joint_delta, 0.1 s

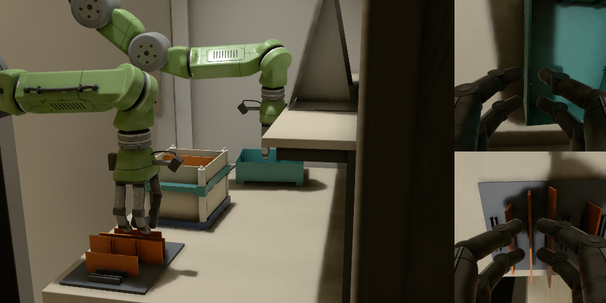R joints -2 -31 60 64 143 112 -123, 412 -184 71, 0 0 -100, -3 -100 0, 13, tips 18 -15 147, 18 14 146, -18 15 146, -18 -14 147. L joints 9 28 10 55 135 113 49, 589 307 90, -2 13 -99, -9 99 13, 15, tips 19 16 147, 18 -15 146, -18 -15 146, -18 15 146. Torso joints 815. Base. Camera 794 -1053 447, -23 94 -25, 97 23 -2

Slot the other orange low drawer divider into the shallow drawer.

R499509484494509482511499i500500500m500500500r500500500 L500500500500500500500501t500500500i500500500m500500500r500500500 B500500500
